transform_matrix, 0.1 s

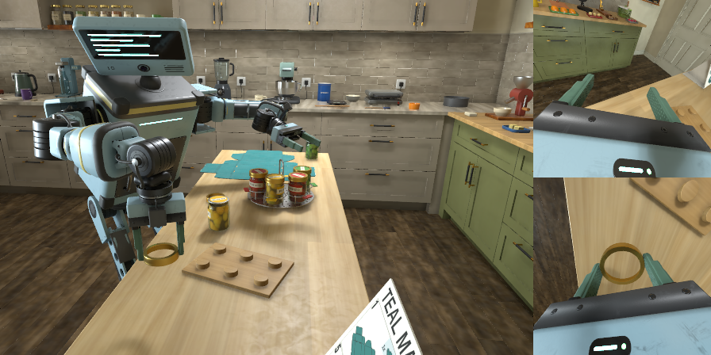R 661 -351 144, 0 0 -100, 52 85 0, 71. L 590 278 251, 96 2 -27, 2 -100 0, 94. Base. Camera 1295 -737 553, -62 71 -32, 75 66 1
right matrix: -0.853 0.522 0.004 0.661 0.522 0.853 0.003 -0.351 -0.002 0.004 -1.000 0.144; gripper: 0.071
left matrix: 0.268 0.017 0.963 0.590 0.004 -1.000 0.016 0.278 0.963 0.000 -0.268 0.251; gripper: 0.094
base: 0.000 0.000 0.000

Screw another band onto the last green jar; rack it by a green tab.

right matrix: -0.853 0.522 0.004 0.661 0.522 0.853 0.001 -0.350 -0.003 0.003 -1.000 0.145; gripper: 0.058
left matrix: 0.268 0.016 0.963 0.589 0.005 -1.000 0.016 0.278 0.964 0.001 -0.268 0.251
base: -0.001 0.013 0.038
